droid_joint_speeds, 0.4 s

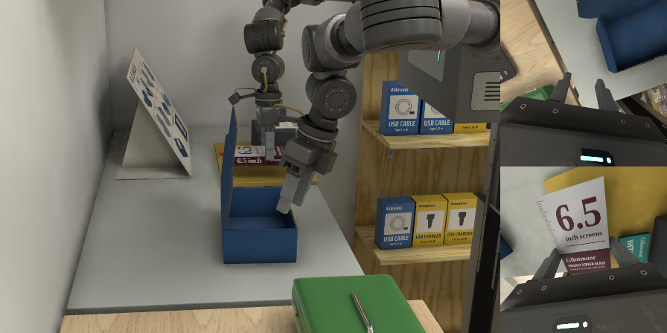R joints 95 46 -121 121 -57 -9 -19, 421 -283 952, 1 12 -99, -2 -99 -12, 87. L joints 106 44 -119 134 -64 -19 -41, 449 262 1040, 28 -8 -96, -58 -81 -10, 46. Torso joints 848. Camera 644 1407 1515, -10 -94 -33, -99 10 1

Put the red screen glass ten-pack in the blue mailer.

[0.08, -0.37, 0.12, 0.20, -0.05, -0.17, 1.34, 0.31, -0.01, -0.01, 0.00, -0.01, 0.00, 0.00, -0.01, 0.58, 0.003]
